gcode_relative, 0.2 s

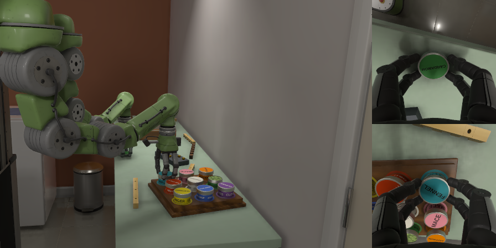R 445 160 67, 0 0 -100, -20 98 0, 43, tips 19 -29 146, 18 31 146, -18 31 146, -18 -29 146. L 298 602 15, 0 0 -100, -22 98 0, 48, tips 18 31 147, 18 -32 147, -18 -33 147, -18 30 146. Base. Camera 274 -1037 515, 19 96 -21, 98 -19 4

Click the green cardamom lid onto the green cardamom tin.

T1 G91 G1 X0.0 Y0.0 Z0.0 A0.0 B0.0 C0.0 S28.7
T1 M100 (index) 0.0 0.0 0.9
T1 M100 (ring) 0.0 0.0 1.0
T2 G91 G1 X0.0 Y-0.2 Z0.4 A0.0 B0.0 C0.0 S31.1
T2 M100 (thumb) 0.0 -6.9 -0.7
T2 M100 (index) 0.0 2.7 -1.5
T2 M100 (middle) 0.0 8.6 -1.4
T2 M100 (ring) 0.0 -5.2 -1.4
